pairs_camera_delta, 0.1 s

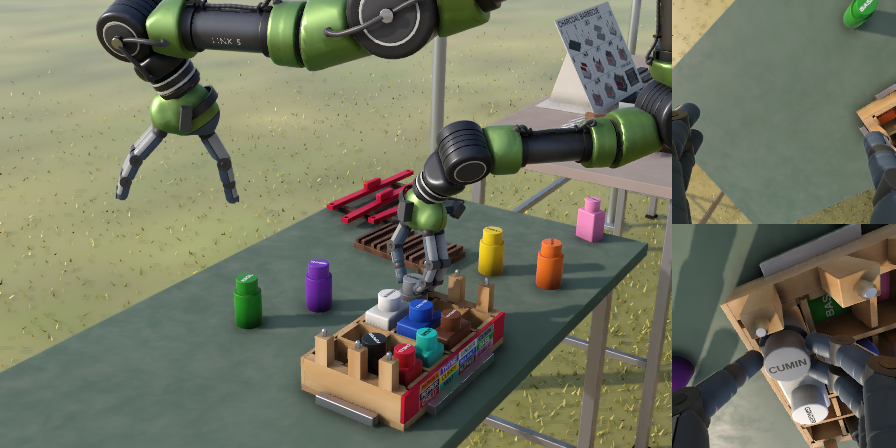R 126 89 1478, -10 96 25, 62 26 -74, 33, tips 0 -25 145, 12 25 147, -12 24 147. L -217 -47 1248, -15 89 43, 97 6 23, 126, tips 0 75 145, 12 -74 147, -12 -74 147. Base. Camera 1529, -1 -92 -39

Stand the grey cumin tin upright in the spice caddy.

R: position x=-9 y=-24 z=-5 rotation rx=+0.4 ry=+0.6 rz=-0.1 grip=+12 thumb thumb_x=+0 thumb_y=-6 thumb_z=+0 index index_x=+0 index_y=+6 index_z=+0 middle middle_x=+0 middle_y=+6 middle_z=+0 | L: position x=+0 y=+0 z=+0 | base forward=+0 left=+0 turn_left=+0.0
